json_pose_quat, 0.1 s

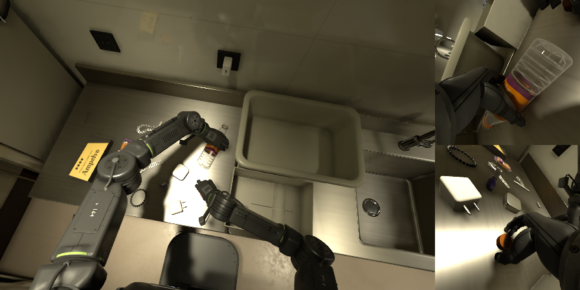R 384 39 813, 0 0 -100, 71 70 0, 47, tips 12 10 104, 20 69 106, 5 69 105, -8 34 55, -18 33 50. L 596 29 833, 23 -8 -97, 31 95 0, 80, tips 12 7 104, 17 -86 105, 3 -86 105, -10 -86 102, -23 -82 89. Base. Camera 250 -1 1666, 38 2 -92, 16 -99 5
{"right": {"position": [0.384, 0.039, 0.813], "rotation": [0.000, -0.385, -0.923, 0.000], "gripper": 0.047, "thumb": [0.012, 0.010, 0.104], "index": [0.020, 0.069, 0.106], "middle": [0.005, 0.069, 0.105], "ring": [-0.008, 0.034, 0.055], "little": [-0.018, 0.033, 0.050]}, "left": {"position": [0.596, 0.029, 0.833], "rotation": [0.122, 0.155, 0.980, -0.020], "gripper": 0.080, "thumb": [0.012, 0.007, 0.104], "index": [0.017, -0.086, 0.105], "middle": [0.003, -0.086, 0.105], "ring": [-0.010, -0.086, 0.102], "little": [-0.023, -0.082, 0.089]}, "base": [0.000, 0.000, 0.000]}

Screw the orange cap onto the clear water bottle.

{"right": {"rotation": [-0.001, -0.385, -0.923, 0.000], "gripper": 0.041, "thumb": [0.012, 0.015, 0.104], "index": [0.020, 0.065, 0.106], "middle": [0.005, 0.064, 0.105], "ring": [-0.008, 0.034, 0.054], "little": [-0.018, 0.033, 0.049]}, "left": {"position": [0.596, 0.030, 0.833], "gripper": 0.074, "thumb": [0.012, 0.002, 0.104], "index": [0.017, -0.080, 0.105], "middle": [0.003, -0.082, 0.105], "ring": [-0.010, -0.082, 0.102], "little": [-0.023, -0.077, 0.091]}}
